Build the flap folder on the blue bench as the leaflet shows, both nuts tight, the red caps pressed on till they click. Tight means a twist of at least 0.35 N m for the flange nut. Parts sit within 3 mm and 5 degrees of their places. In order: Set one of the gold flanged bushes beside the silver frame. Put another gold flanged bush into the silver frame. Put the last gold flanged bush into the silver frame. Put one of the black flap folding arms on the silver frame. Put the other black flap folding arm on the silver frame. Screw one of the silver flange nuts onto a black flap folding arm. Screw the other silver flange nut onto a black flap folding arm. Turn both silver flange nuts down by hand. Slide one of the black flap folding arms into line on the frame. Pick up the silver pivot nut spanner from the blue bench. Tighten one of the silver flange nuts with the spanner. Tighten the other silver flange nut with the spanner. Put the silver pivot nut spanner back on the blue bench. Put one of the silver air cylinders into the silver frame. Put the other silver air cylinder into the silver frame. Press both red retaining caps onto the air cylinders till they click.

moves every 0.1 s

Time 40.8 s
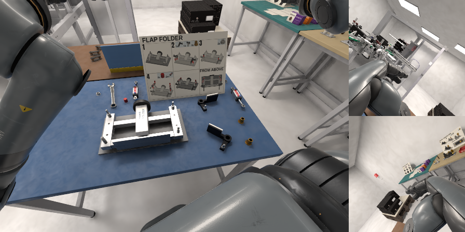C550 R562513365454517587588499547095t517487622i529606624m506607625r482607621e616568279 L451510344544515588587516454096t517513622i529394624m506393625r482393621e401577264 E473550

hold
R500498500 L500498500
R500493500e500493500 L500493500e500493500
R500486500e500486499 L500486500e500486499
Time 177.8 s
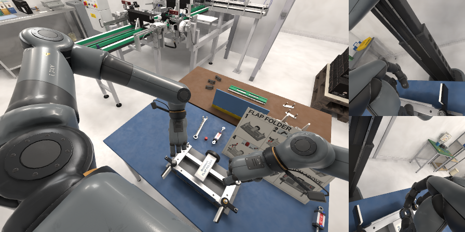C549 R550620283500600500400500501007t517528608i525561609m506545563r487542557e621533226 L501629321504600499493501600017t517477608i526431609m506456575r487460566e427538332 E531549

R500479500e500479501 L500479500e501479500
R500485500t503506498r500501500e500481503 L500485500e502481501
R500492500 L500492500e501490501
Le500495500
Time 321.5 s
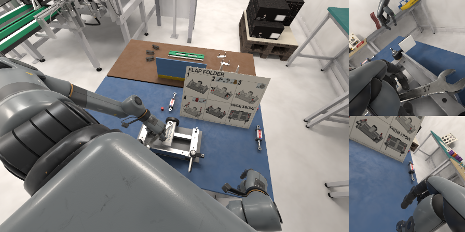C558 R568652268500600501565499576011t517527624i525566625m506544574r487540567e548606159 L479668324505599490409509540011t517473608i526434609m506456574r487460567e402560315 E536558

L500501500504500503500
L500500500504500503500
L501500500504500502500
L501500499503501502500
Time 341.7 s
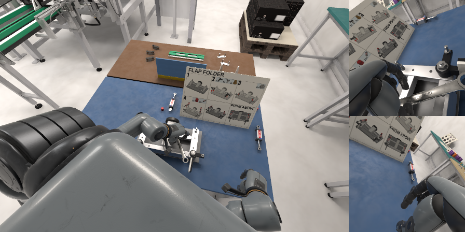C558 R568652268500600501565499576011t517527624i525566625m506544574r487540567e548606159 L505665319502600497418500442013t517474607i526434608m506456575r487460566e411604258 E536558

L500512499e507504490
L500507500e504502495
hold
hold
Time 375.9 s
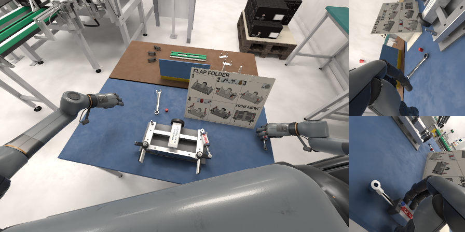C558 R627680331504597523403499523041t517518623i526576624m506576624r487540567e621569266 L421651365496587550404511473018t517478624i526430625m506456575r487460566e388586255 E488558

R499500501
hold
hold
Rt500501500i500499500m500499500
Rt500505500i500496500m500495500
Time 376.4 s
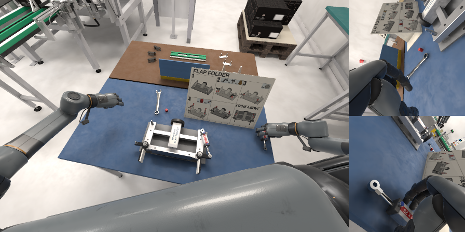C558 R626680331504597523403499523040t517518623i526575624m506575624r487540567e621570266 L421651365496587550404511473018t517478624i526430625m506456575r487460566e388586255 E488558

Ri500496500
Rt500504500i500496500m500495500
Rt500503500i500496500m500495500
Rt500503500i500496500m500495500
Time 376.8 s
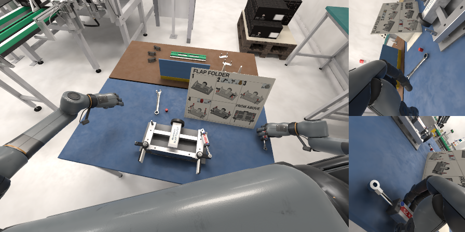C558 R626680331504597523403499523028t517523623i526570624m506568624r487540567e621570266 L421651365496587550404511473018t517478624i526430625m506456575r487460566e388586255 E488558

Rt500503500i500496500m500495500
Rt500503500i500496500m500495500
Rt500503500i500496500m500501500
Rt500499500i500496500m500501500
Rt500502500i500499500m500497499
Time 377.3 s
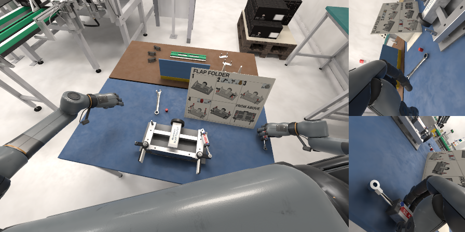C558 R627680332504597523403499523024t517525623i525565625m506566625r487540567e621570266 L421651365496587550404511473018t517478624i526430625m506456575r487460566e388586255 E488558

Rt501514496i500494498m500491497r500500498
Rt502527492i499489496m500487495r500500497
Rt503532489i499485495m500485494r500500497
Rt503530489r500500497
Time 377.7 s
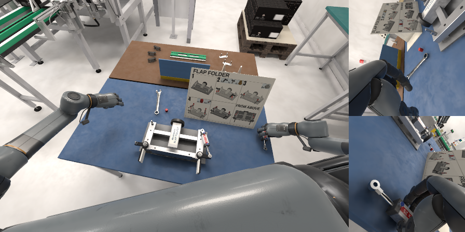C558 R627680331504597523403499523020t517527623i525564624m506564624r487540565e621570266 L421651365496587550404511473018t517478624i526430625m506456575r487460566e388586255 E488558

Rt504530488i499484495m500484493r500500497
Rr500500497e499505493
Rr500500497e499509489
Re498510489
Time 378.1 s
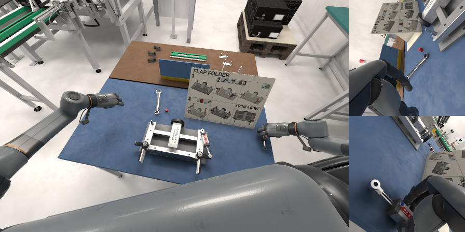C558 R626680331504597523403498523019t517528623i525564625m506564624r487540560e621572264 L421651365496587550404511473018t517478624i526430625m506456575r487460566e388586255 E488558

Rr500501497e497510490
R500498499e498508490
R500489500
R500478500r500501499
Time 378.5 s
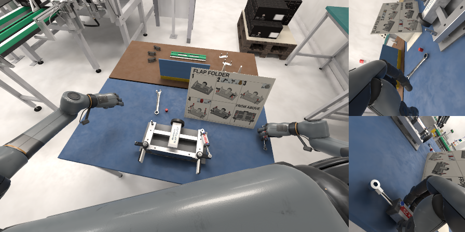C558 R626679331504597523403499523019t517528623i525565625m506564624r487541558e621574260 L421651365496587550404511473018t517478624i526430625m506456575r487460566e388586255 E488558

R498464500501501500500
R493454498
R484451495500501500500
R473456493500502500500 L499500499
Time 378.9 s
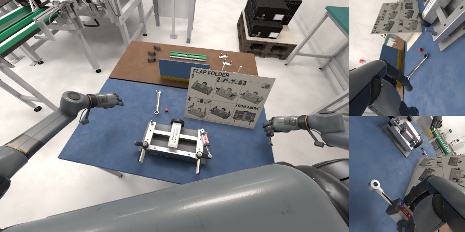C558 R625663331505597524403499524019t517528623i525565625m506564624r487542557e625555255 L420651365496587550404511473018t517478624i526430625m506456575r487460566e388586255 E488558

R460471491500503501500
R449487488499503501500
R445496489500504501500
R445499493500504501500
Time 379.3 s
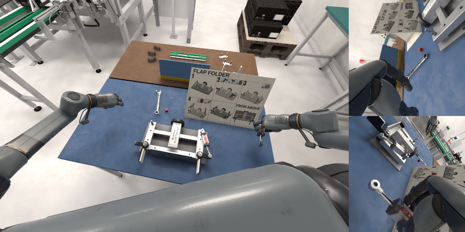C558 R604653326506597523405499530019t517528623i525565625m506564624r487542557e626541252 L421651365496587550404511473018t517478624i526430625m506456575r487460566e388586255 E488558

R445499496500503500500
R444499498500503500500
R444500500500503501500
R443499502500502501500 L500500500
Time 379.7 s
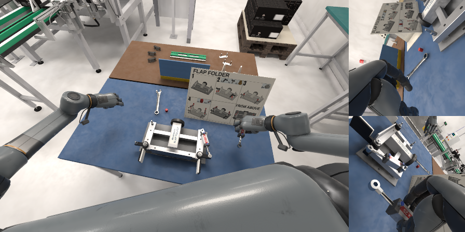C558 R579653325507597522406499535019t517528623i525565625m506564624r487542557e626542254 L420651365496587550404511473018t517478624i526430625m506456575r487460566e388586255 E488558

R444499503501502500500
R445499503501503500500
R444499503500503501500e497522522
R444499504500502501500e495529521
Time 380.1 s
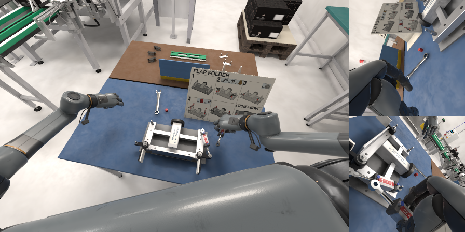C558 R555652326508597522408499539019t517528623i525565625m506564624r487542557e625548263 L421651365496587550404511473018t517478624i526430625m506456575r487460566e388586255 E488558

R443499504500502500500e493537520
R443498504500502500500
R444499503500502500500
R443499504500502501500
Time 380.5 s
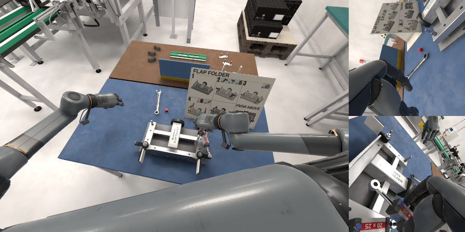C558 R531653328509597522409499542019t517528623i525565625m506564624r487542557e620567272 L421651365496587550404511473018t517478624i526430625m506456575r487460566e388586255 E488558

R444499504500502501500
R444499504500502500500 L499500500
R444499504501502500500
R444499504501503500500 L500500500
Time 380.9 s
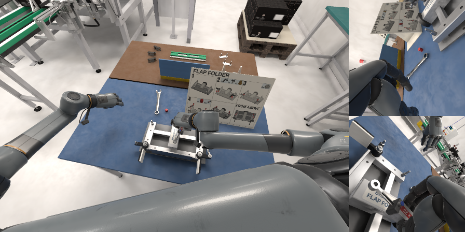C558 R506653330510597521410499544019t517528623i525565625m506564624r487542557e606588281 L420651365496587550404511473018t517478624i526430625m506456575r487460566e388586255 E488558

R444499503500503500500
R443498503500502501500e453528521
R444499504500502501500e451522520
R445499504501502501500e449519517
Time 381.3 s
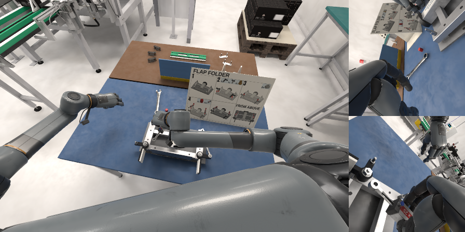C558 R485653331511597521412499547019t517528623i525565625m506564624r487542557e586601290 L421651365496587550404511473018t517478624i526430625m506456575r487460566e388586255 E488558

R448501503501502500500e451515513
R453505503500502500500e454511509
R467508502500502501500e467507504
R481510501
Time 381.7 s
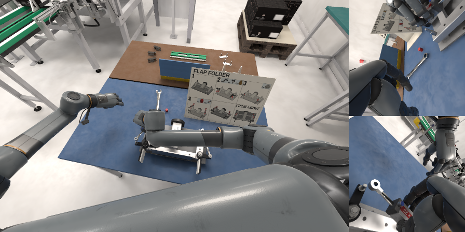C558 R462655333512597521414500550019t517528623i525565625m506564624r487542557e567606294 L421651365496587550404511473018t517478624i526430625m506456575r487460566e388586255 E488558

R493508500
hold
hold
hold
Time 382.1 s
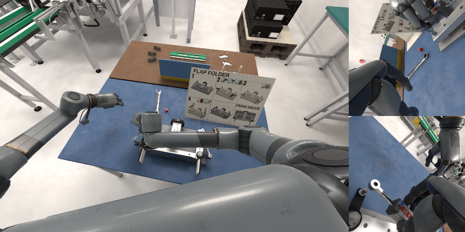C558 R460657333511597521414499550019t517528623i525565625m506564624r487542557e564606294 L420651365496587550404511473018t517478624i526430625m506456575r487460566e388586255 E488558

R500500500502499500500
R500501499503499499500
R500501498504499498500
R500501497505498498500
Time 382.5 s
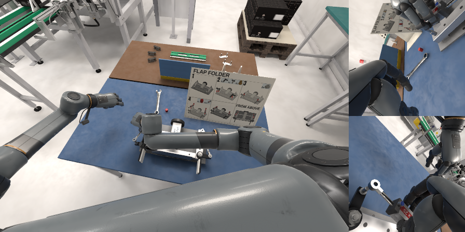C558 R460657333512596524413498550019t517528623i525565625m506564624r487542557e564607293 L421651365496587550404511473018t517478624i526430625m506456575r487460566e388586255 E488558

R499501497505498499500
R499501498504498499500
hold
R500500499
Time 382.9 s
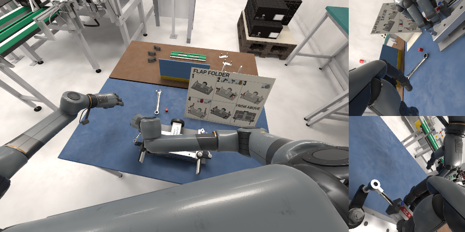C558 R459658332513594531412497547019t517528623i525565625m506564624r487542557e564607293 L421651365496587550404511473018t517478624i526430625m506456575r487460566e388586255 E488558

hold
hold
R501499500
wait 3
R500500500499500500500
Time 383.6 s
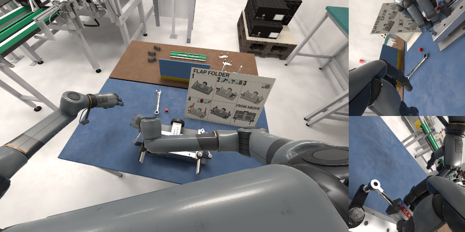C558 R460658332513594531412497547019t517528623i525565625m506564624r487542557e564607293 L421651365496587550404511473018t517478624i526430625m506456575r487460566e388586255 E488558

R500501500
R500502500
R501504500
R501504500
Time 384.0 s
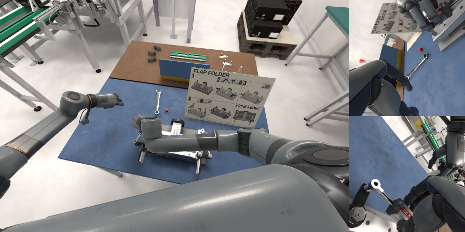C558 R460659332513595530412497547019t517528623i525565625m506564624r487542557e564607293 L421651365496587550404511473018t517478624i526430625m506456575r487460566e388586255 E488558

R501502501499500500500
R501501501498500501500
R501501501
R501502500498500501500
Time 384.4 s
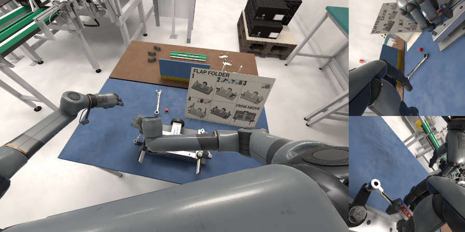C558 R460660332512595528412497547019t517528623i525565625m506564624r487542557e564607293 L421651365496587550404511473018t517478624i526430625m506456575r487460566e388586255 E488558

R501502500498500502500
R501502501498500502500
R501502501497500502500
R501502501497500501500t503529489i499483494r500501499
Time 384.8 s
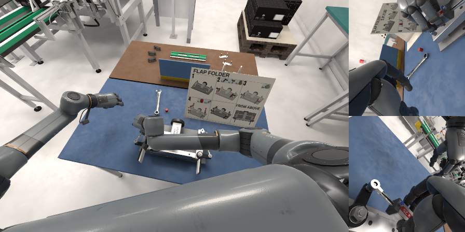C558 R460662333509597524412497547019t517528623i525565625m506564624r487542557e565607293 L421651365496587550404511473018t517478624i526430625m506456575r487460566e388586255 E488558

R501503500497500501500
R501505500498500502500
R501508500498500501500
R500507500
